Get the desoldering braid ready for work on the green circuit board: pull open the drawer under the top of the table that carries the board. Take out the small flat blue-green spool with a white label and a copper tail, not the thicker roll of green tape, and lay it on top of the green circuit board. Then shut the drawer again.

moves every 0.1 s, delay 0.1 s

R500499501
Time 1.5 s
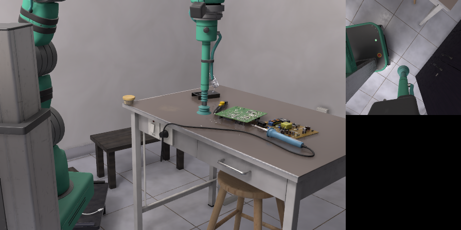C517 R519565462500600500599500489040e428494493

R502502503502501500500
R504508506504503499500
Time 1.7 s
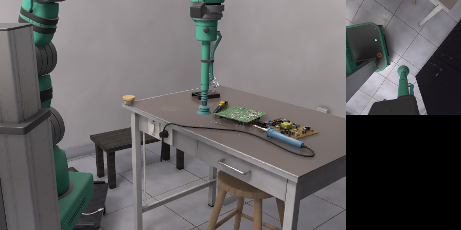C517 R519565462500600501599500489040e428494493

R508515510507506499500
R512520514511509498500
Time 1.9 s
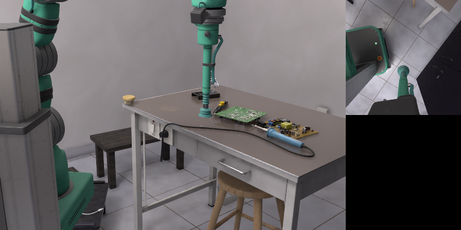C517 R520568464501600504599500486040e429494493

R515525516513511498500
R516528518514511497500
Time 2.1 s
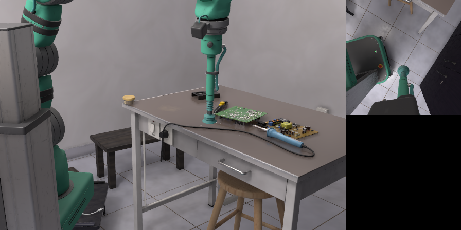C517 R523573467502599513598500478040e431495492

R517529520515511497500
R517529519515512497500
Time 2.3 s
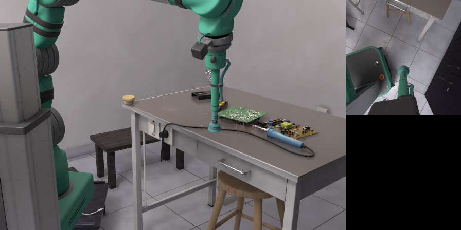C517 R527580471506597524596502470040e433496490

R517529519515512497500
R517528520515512497500
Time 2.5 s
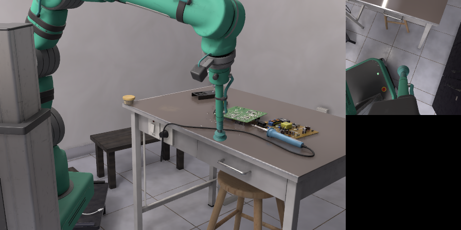C517 R531586475510594534592504462040e436498488

R517529520515512497500
R517529519515512496500
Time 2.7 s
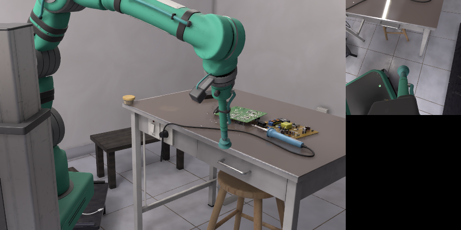C517 R534593480514589543589508455040e438499486

R516529519515512496500
R516528519515512497500
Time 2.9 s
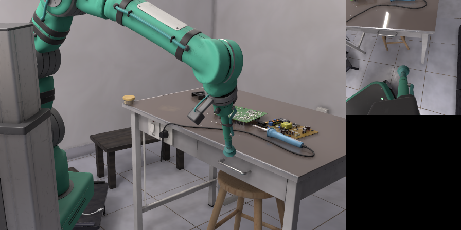C517 R538599484521583552585511448040e441501484

R517529520515512497500
R517529520515512497500
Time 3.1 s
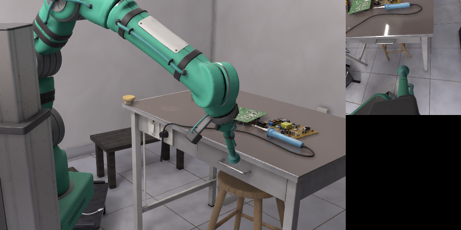C517 R542606488527576559580517442040e444504482

R516529520515513497500
R517528519515513496500
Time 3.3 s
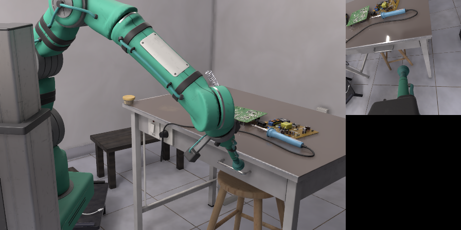C517 R546613492533569565575522437040e447507480

R517528519515512496500
R518528520515512497500
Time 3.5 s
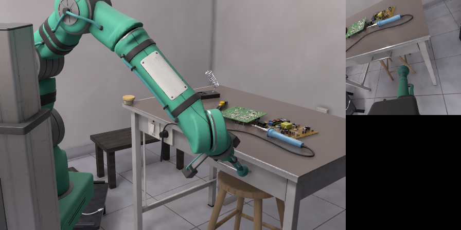C517 R550619497541560568569528434040e451510479

R519526520515512497500
R520525521515513497500
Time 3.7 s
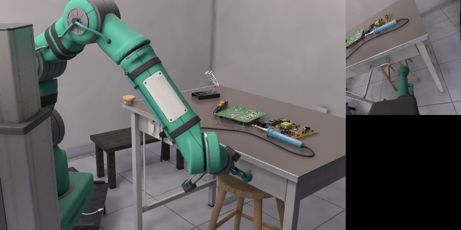C517 R554626501548552571564535431040e456515477

R521523521515513497500
R522521521514513497500
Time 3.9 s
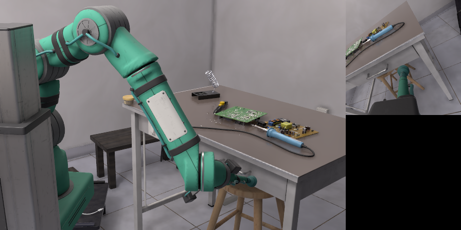C517 R558631505556543571558542430040e461521476

R523518522515512497500
R524516523515512496500
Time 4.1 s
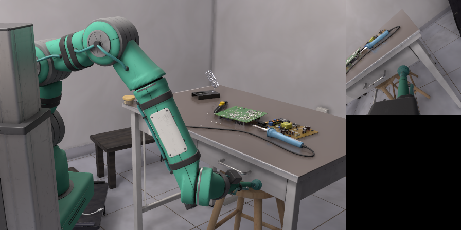C517 R563636510563534570552549430040e466527476

R524514522514512497500
R523511520513512497500
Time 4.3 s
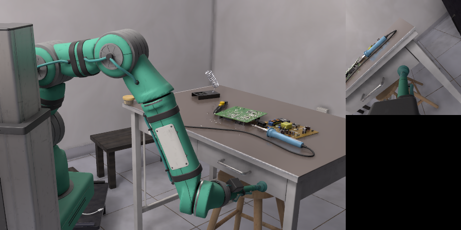C517 R569640515569525568547556432040e471534477

R519507517510509497500
R514504513506505498500
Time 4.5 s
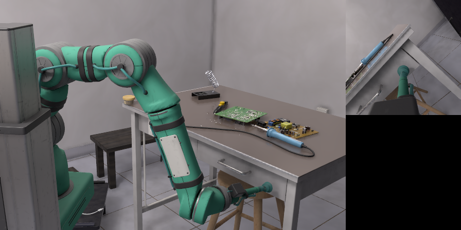C517 R573643519575518564542561433040e476540480

R512500511504503499500
R511499510
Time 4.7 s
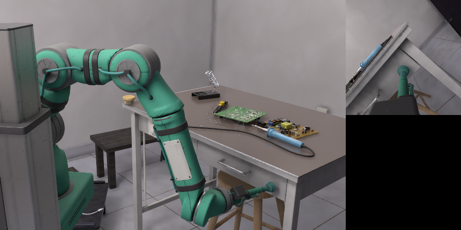C517 R577643521577515563541563435040e478544482

R511499510
R510499509
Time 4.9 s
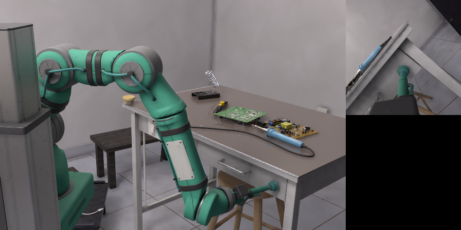C517 R579643523577514562541564435040e480545484

R506499507
R503498503
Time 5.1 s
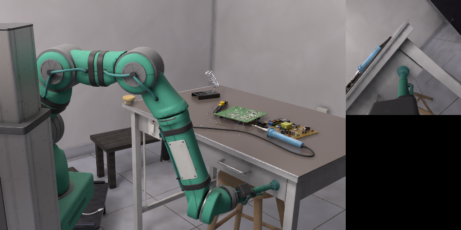C517 R581643525577514562541564435040e481546485

hold
R501498501499500500460
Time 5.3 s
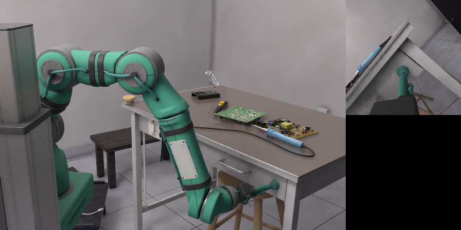C517 R581643525577514562541564435040e481546486

hold
hold
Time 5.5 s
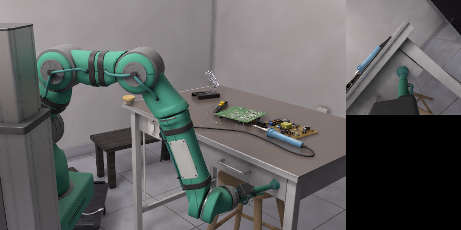C517 R581643525577514562541564435040e481546486

hold
hold
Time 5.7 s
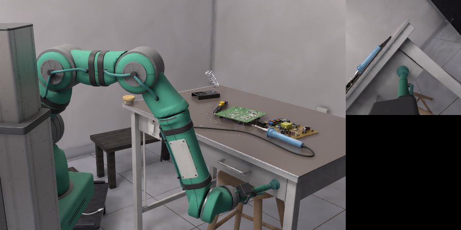C517 R581643525577514562541564435000e481546486

hold
hold
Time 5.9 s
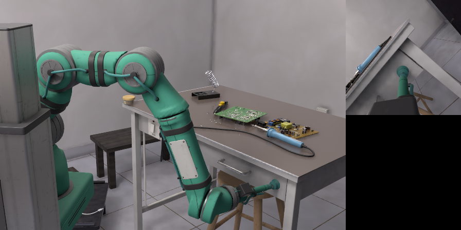C517 R581643525577514562541564435000e481546486

R500498501500500500500
hold
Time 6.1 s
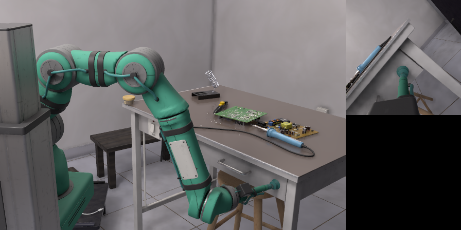C517 R581643525577514562541564435000e481546486

hold
R496498497
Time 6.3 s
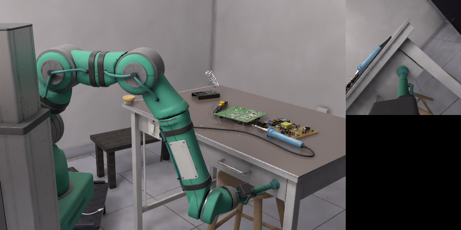C517 R581643525577514562541564435000e481546486

R490498492
R483498486
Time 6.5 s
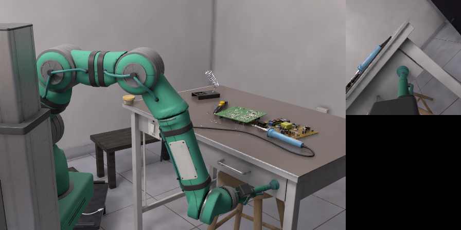C517 R580643524577514562541564435000e481546486

R478498483
R473498479
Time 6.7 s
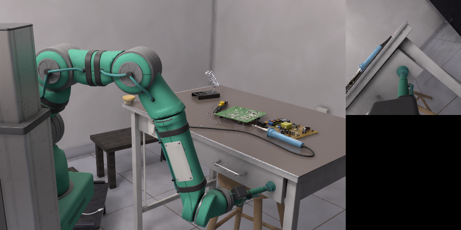C517 R576643521577514562541564435000e479545484

R469498475
R465498473
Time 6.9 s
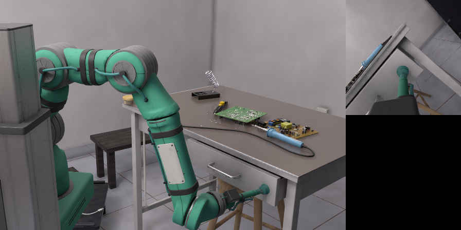C517 R570643516577513562541564435000e477544480

R464498472
R464498472
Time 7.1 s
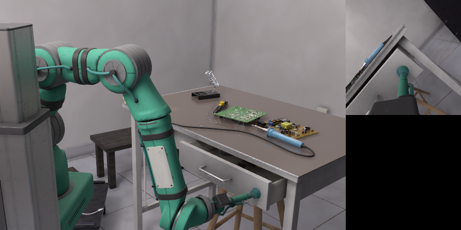C517 R562643510577513562542563435000e473543476

R464498472
R466498474
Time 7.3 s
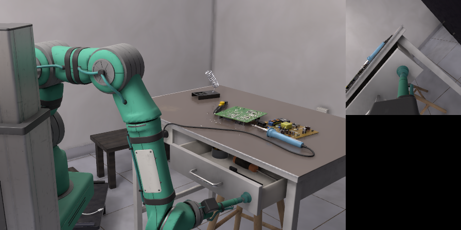C517 R554643503577513562542563435000e469542471

R470498476
R475498480
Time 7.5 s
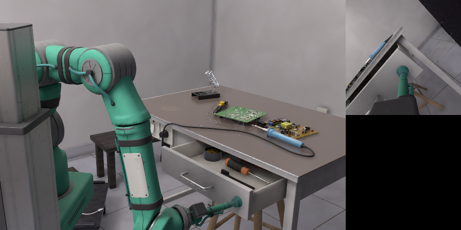C517 R546643497577513562542563435000e465541466

R480498484
R485498489
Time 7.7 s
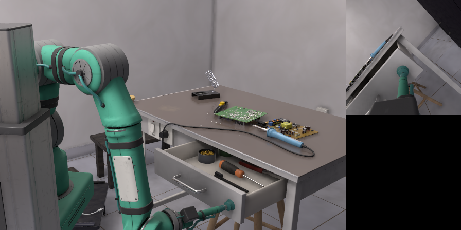C517 R541643493577513562542563435000e461541462

R490498493500501501530
R495498497
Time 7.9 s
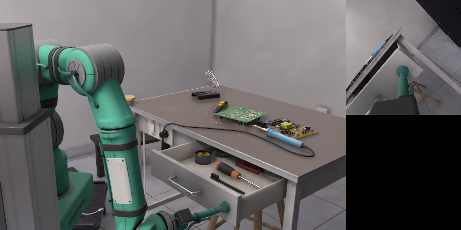C517 R538643491577513562542563435000e459540460

R498498499
hold
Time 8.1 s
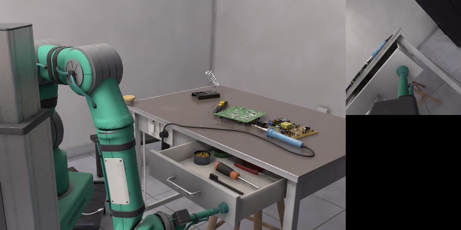C517 R538643490577513562541563435040e458540460

Re502499497
hold
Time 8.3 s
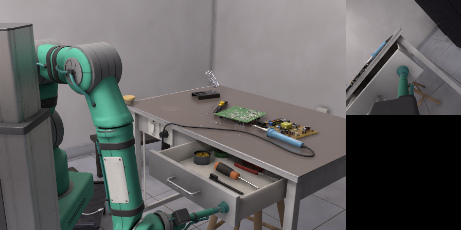C517 R538643490578514562541564435040e458540460

hold
hold
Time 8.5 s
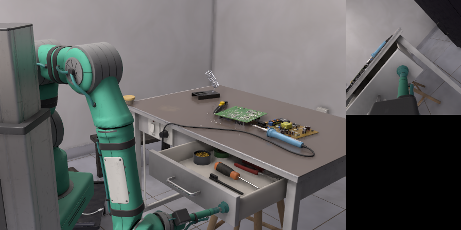C517 R538643490578514562541564435040e458539459

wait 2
R500500502
hold
R500499502
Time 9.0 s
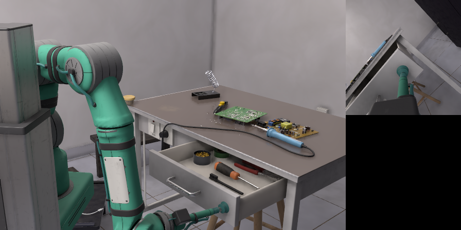C517 R538643490578514562541564435040e458539459

hold
hold
R495496496
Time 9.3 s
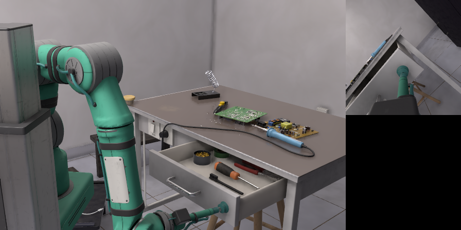C517 R537643490577514562541564435040e458539460

R489491492498499502500
R490485493494499506500
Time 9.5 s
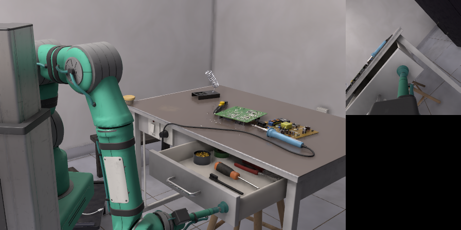C517 R537642490578514562541564435040e458539459

R493479497491499511500
R494475498489499513500
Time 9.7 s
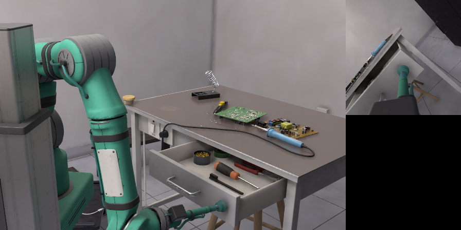C517 R534639488576519561538563432040e453533461

R495474498488499514500
R496475499489498514500
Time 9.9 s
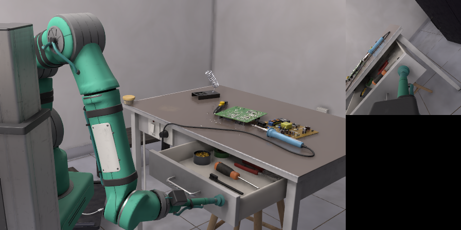C517 R533634487574532559533560427040e447522467

R497477499489498513500
R497481501489498512500
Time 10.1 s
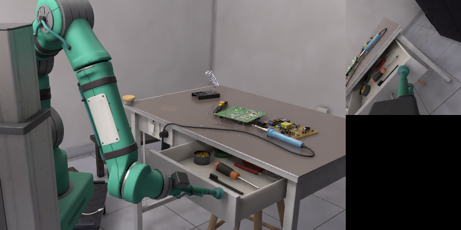C517 R532629487569544557527557422040e440512475

R498483502490499512500
R500486504491499511500
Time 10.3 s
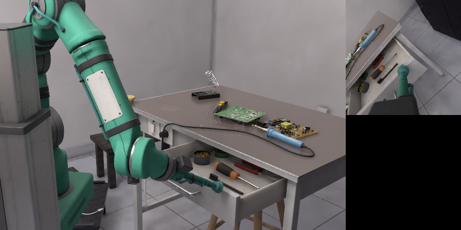C517 R531624487564555553523552418040e434506481

R501488505491499511500
R502491506491499511500
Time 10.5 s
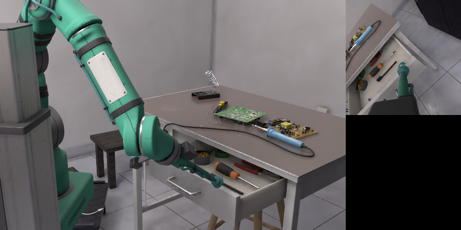C517 R531621488559564549519548414040e430502486

R502493507492499510500
R503495509492499510500
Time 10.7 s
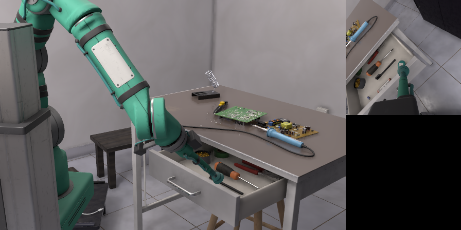C517 R532619489553572545516543411040e428500489

R504496510492499510500
R504497510492499510500
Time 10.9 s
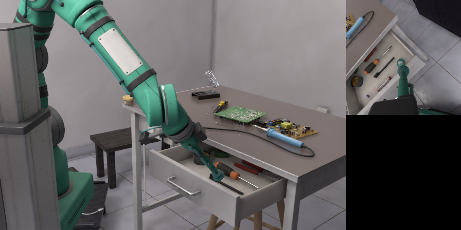C517 R532618490548578540513539409040e428498491

R504499511492500509500
R506500513492500509500
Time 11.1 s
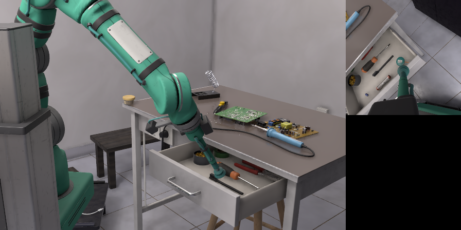C517 R533618493541584536511534407040e428497493

R507502514492499510500
R508504516492499510500
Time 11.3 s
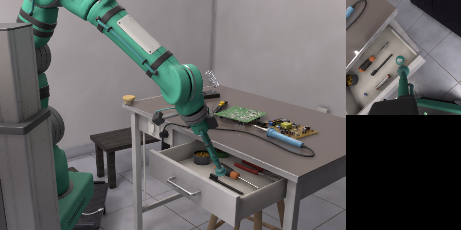C517 R534618495535589530509529405040e430497494

R508506518491499511500
R509507521490499512500
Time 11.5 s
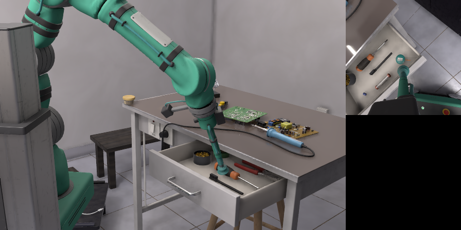C517 R536619499528593524508523403040e434497495

R511508522489499513500
R511508521489500513500
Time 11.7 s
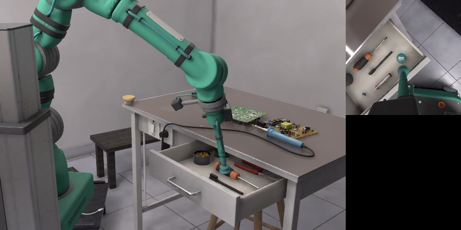C517 R538621503519597517507516402040e440499497

R510507519490500511500
R507505514492499508500
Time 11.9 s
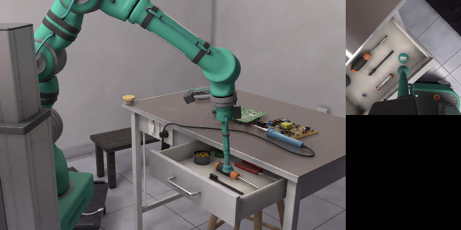C517 R541622508509599509506508401040e449501500

R504503509495499505500
R501502505498500502500
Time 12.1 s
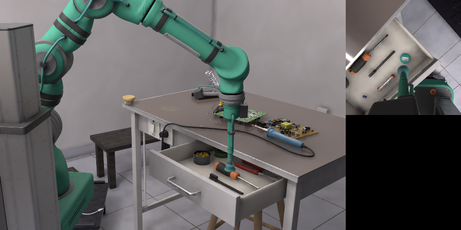C517 R543624511502600502506502400040e455504503

R500500502
R499499500500500500500
